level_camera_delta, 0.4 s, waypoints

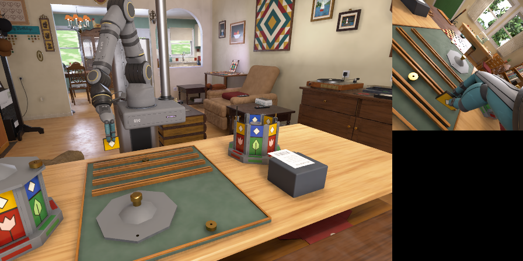R -293 270 738, 0 100 0, 38 0 -93, 1, tips 12 31 105, 19 42 106, 3 45 105. Base. Camera 381, -1 32 95, 100 2 0

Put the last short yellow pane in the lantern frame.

R607471479500495500499t503514496i498491497m500498499
